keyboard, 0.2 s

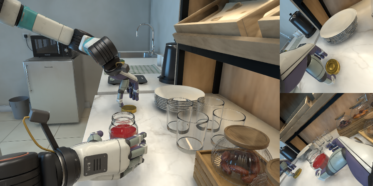R -42 233 381, 14 24 96, 99 -1 -14, 86, tips 15 -2 122, 21 99 120, 4 98 123, -12 98 120, -28 98 100. L -39 260 687, 0 100 0, -61 0 -79, 69, tips 15 -5 122, 21 -90 123, 4 -90 123, -12 -91 120, -28 -95 102. Camera 1204, 0 32 95, 100 -1 0

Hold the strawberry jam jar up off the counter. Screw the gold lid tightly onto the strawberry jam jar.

R> d3 f9 w19 x5 thumb 0 3 0 index 0 -3 2 middle 0 -3 0 ring 0 -2 0 little 0 -3 1 L> f14 x8 thumb 1 -10 -1 index 0 5 1 middle 0 2 0 ring 0 2 0 little 0 2 1
